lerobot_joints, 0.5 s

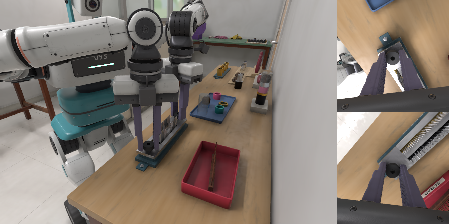R joints 105 18 -88 74 -78 100 -88, 518 -81 50, 0 0 -100, 57 82 0, 27. L joints 124 22 -112 91 -59 83 149, 459 88 51, 0 0 -100, 100 -4 0, 25. Torso joints 204. Base. Camera 813 -307 326, -63 63 -45, 70 72 2
{"right_j1.pos": 104.5, "right_j2.pos": 18.0, "right_j3.pos": -88.4, "right_j4.pos": 74.0, "right_j5.pos": -78.2, "right_j6.pos": 99.6, "right_j7.pos": -88.1, "right_grip.pos": 21, "left_j1.pos": 124.0, "left_j2.pos": 22.2, "left_j3.pos": -112.0, "left_j4.pos": 91.2, "left_j5.pos": -58.9, "left_j6.pos": 82.6, "left_j7.pos": 148.6, "left_grip.pos": 20, "t1.pos": 204.2, "forward.pos": 0.0, "left.pos": 0.0, "turn_left.pos": 0.0}

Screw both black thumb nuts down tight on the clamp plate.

{"right_j1.pos": 107.5, "right_j2.pos": 18.2, "right_j3.pos": -93.2, "right_j4.pos": 74.2, "right_j5.pos": -74.5, "right_j6.pos": 96.7, "right_j7.pos": -22.8, "right_grip.pos": 0, "left_j1.pos": 117.5, "left_j2.pos": 24.0, "left_j3.pos": -103.3, "left_j4.pos": 91.0, "left_j5.pos": -65.0, "left_j6.pos": 88.2, "left_j7.pos": 85.4, "left_grip.pos": 0, "t1.pos": 204.0, "forward.pos": 0.0, "left.pos": 0.0, "turn_left.pos": 0.0}
